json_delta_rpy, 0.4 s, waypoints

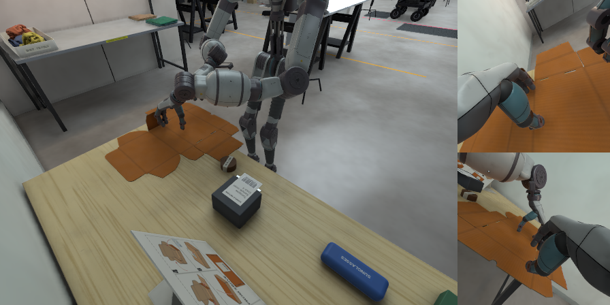R 505 -74 86, 43 4 -90, 89 14 43, 41, tips 21 27 153, 30 89 154, 6 89 155. L 704 -33 38, -1 -1 -100, -34 94 0, 77, tips 21 -9 153, 30 -106 155, 5 -106 155. Base. Camera 1155 769 643, -53 -52 -67, -69 73 -2

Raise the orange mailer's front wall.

{"right": {"position": {"x": 0.4, "y": -0.5, "z": -3.4}, "rotation": {"roll": -0.3, "pitch": 0.0, "yaw": 0.0}, "grip": 0.34, "thumb": {"thumb_x": -0.1, "thumb_y": 0.0, "thumb_z": 0.2}, "middle": {"middle_x": 0.0, "middle_y": -0.2, "middle_z": 0.0}}, "left": {"position": {"x": -0.7, "y": -1.0, "z": -2.3}, "rotation": {"roll": 0.1, "pitch": 0.2, "yaw": 0.2}, "thumb": {"thumb_x": -0.2, "thumb_y": 0.2, "thumb_z": 0.0}, "index": {"index_x": 0.0, "index_y": -0.5, "index_z": 0.0}, "middle": {"middle_x": 0.0, "middle_y": -0.4, "middle_z": 0.1}}, "base": {"forward": 0.0, "left": 0.1, "turn_left": 0.0}}
